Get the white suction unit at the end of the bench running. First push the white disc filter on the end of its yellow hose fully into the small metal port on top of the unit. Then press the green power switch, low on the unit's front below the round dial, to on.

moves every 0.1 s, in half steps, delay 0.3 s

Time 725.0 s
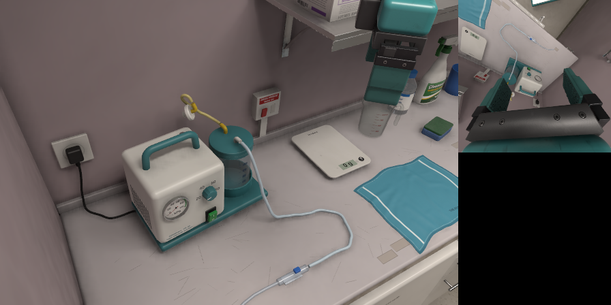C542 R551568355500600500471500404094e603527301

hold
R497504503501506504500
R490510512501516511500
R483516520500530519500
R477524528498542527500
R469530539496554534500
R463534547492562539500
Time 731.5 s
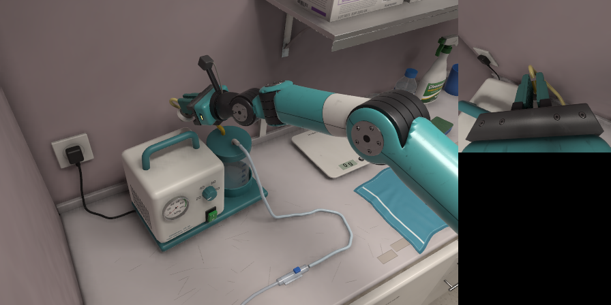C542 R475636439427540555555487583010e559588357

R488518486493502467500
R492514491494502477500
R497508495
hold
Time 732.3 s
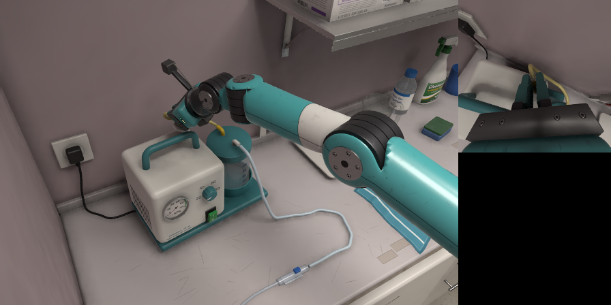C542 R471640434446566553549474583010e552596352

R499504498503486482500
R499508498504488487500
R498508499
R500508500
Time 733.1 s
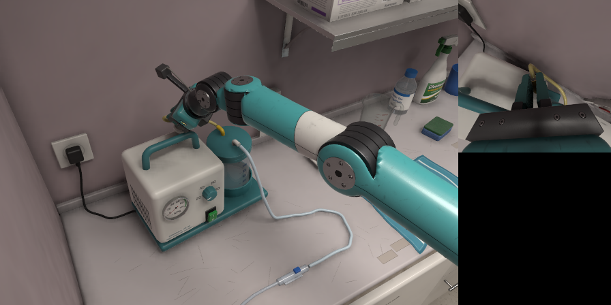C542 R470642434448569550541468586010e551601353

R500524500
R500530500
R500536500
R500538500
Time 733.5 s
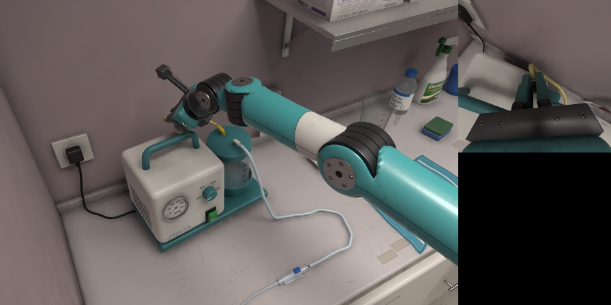C542 R470643434447568551541468585010e551601353

hold
hold
hold
R502546499
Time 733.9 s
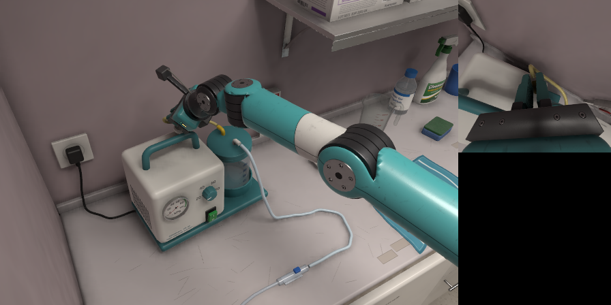C542 R470643434447567551541467585010e551602353

R502554499
R502562499
R502570499
hold
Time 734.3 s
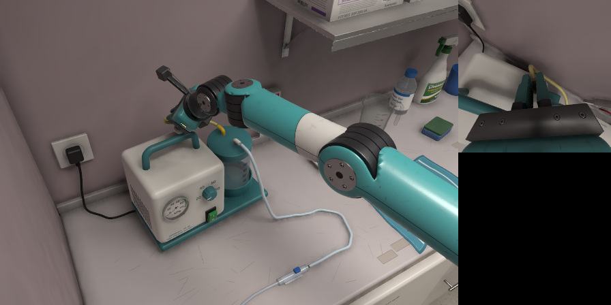C542 R470643434446567552541467585010e551601353

hold
hold
R503538497
R503516497
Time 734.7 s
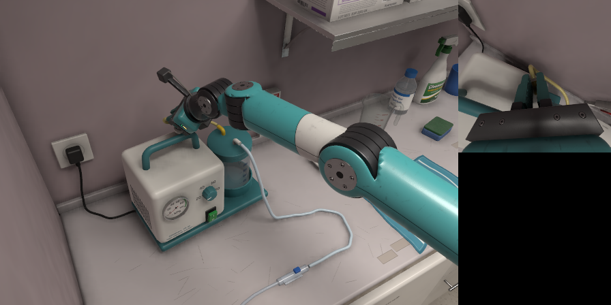C542 R470644434446566552541467585011e551602353

R503504497
R503494497
R503492497
hold
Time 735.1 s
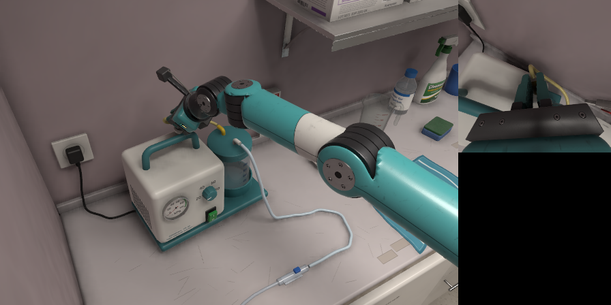C542 R470644434447568550541468586011e551603353

hold
R503492497501502498519
hold
hold
R501502498498500499500
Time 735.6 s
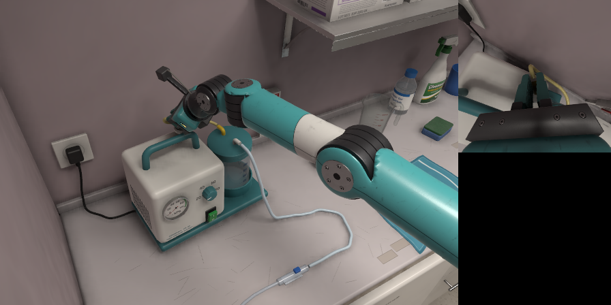C542 R470644434447569550541469586011e551603353

hold
R502500501500500500500
hold
hold
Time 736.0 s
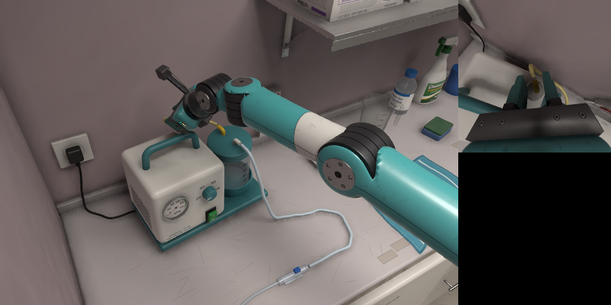C542 R470643434448569550541469586030e551602353

hold
R506484494
R515468484
R529450467
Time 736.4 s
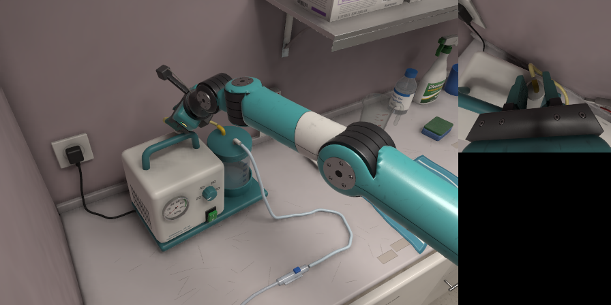C542 R470643434448569550541469586030e551601353

R540450452
R550450434502500501500
R557464421502500501470
R562484412504500501500
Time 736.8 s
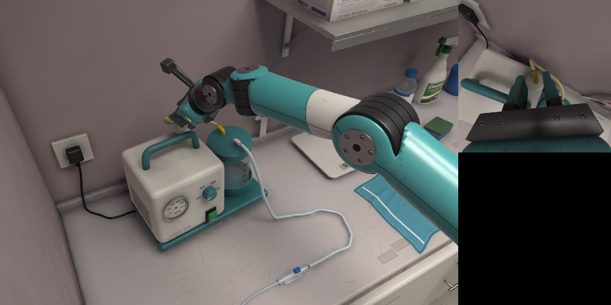C542 R476634427447569550541469586030e555579348

R563506410504500501500
R560530414504498499500
R556546419506498502500
R547566427506500502500
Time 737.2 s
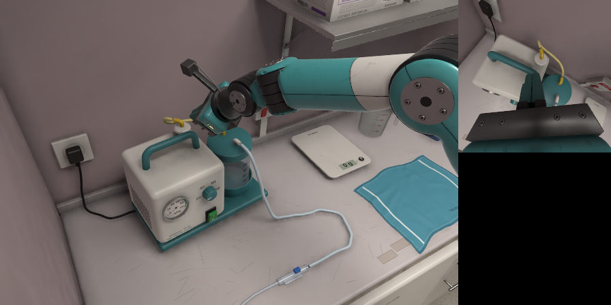C542 R489629410446566552542467585000e564556336

R541578435506500502500
R533590447506500502500
R527598454506500502500
R518602468506500502500
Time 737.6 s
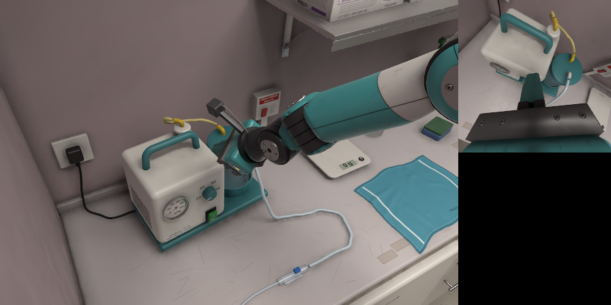C542 R500642394445562555542463583000e565551331

R513604477506500502500
R508610488504500501500
R499606496503500503500
R494602506
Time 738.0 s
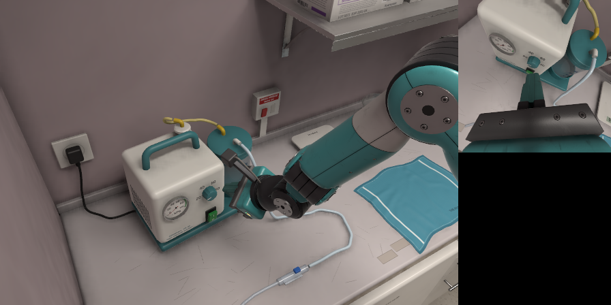C542 R504660387444559558542461582000e558559334

R487588515502498501500
R484574524
R481564530500500500500
R481544528
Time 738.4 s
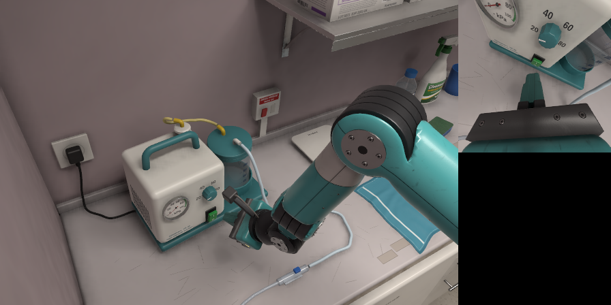C542 R503685387443557559542459581000e547582342

R485526523
R492512512
hold
hold
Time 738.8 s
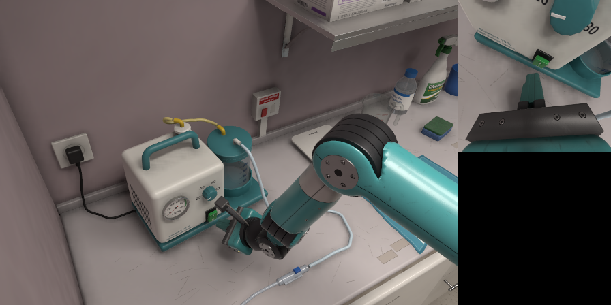C542 R499696393443557559542459581000e546593345

hold
R493498510
R486498519
R488500519
R492500512
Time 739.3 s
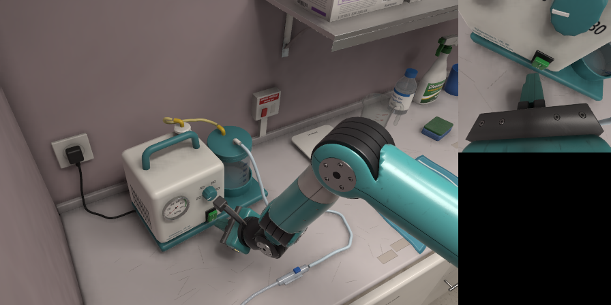C542 R498696394443557559542459581000e546594346

R495500511
R492500514
R488500517
R488502519
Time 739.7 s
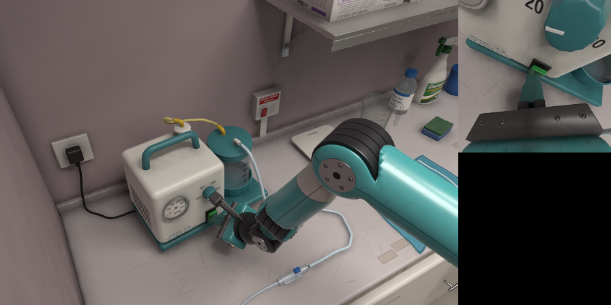C542 R496696397443557559542459581000e546595347

hold
hold
hold
R501498502
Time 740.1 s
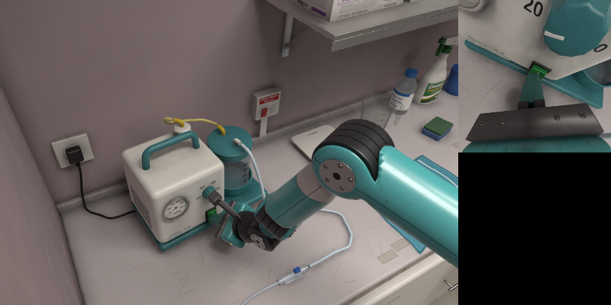C542 R496696397443558558542459581000e546596347

R513494485
R529484461
R540472445500500500540
R542460446500500500540
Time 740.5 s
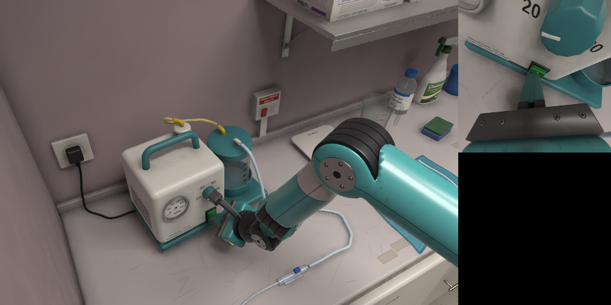C542 R497695396443557559542459581000e546594347

R540454450500500500540
R530458463500502500540
R520470477500502500540
R510484488500500500532
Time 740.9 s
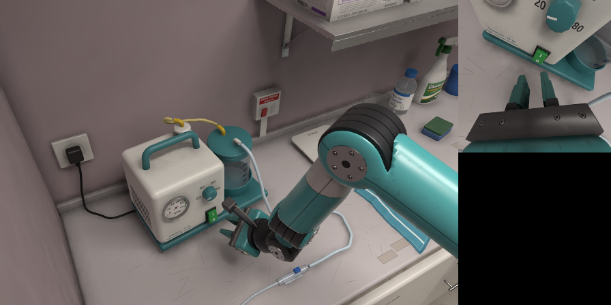C542 R506687385442557559542459581042e547583342

hold
hold
hold
hold
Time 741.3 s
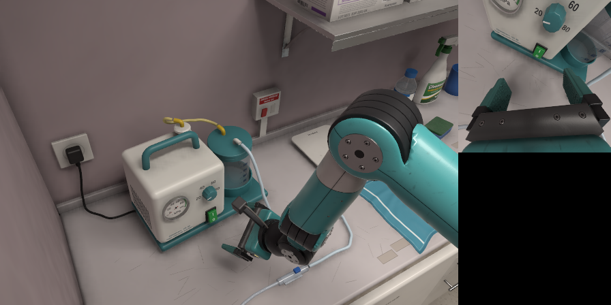C542 R508683382443557559543459581094e548579340

hold
hold
hold
hold
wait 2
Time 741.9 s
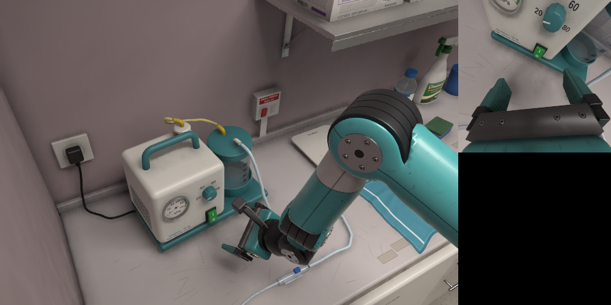C542 R508683382443557559543459581094e548579340

hold
hold
hold
hold
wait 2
